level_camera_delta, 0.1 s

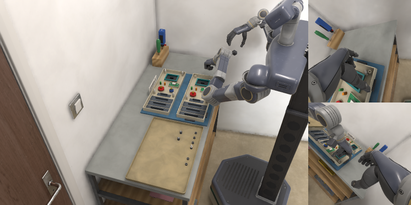R 475 996 1657, -21 97 -14, -98 -21 0, 66, tips 14 6 125, 21 87 126, 4 87 125, -12 88 122, -28 89 109. L 326 1149 1573, 0 100 0, 44 0 -90, 73, tips 14 14 122, 16 -106 124, 7 -44 74, -10 -40 65, -22 -39 58. Base. Camera 1228, -3 66 75, 100 5 0

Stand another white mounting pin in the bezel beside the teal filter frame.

R500500500500500500501t500500500i500500500m500500500r500501500l501501500 L498504499504497495484t500488502i499511502m500500500r500500501l501501501 B500500500
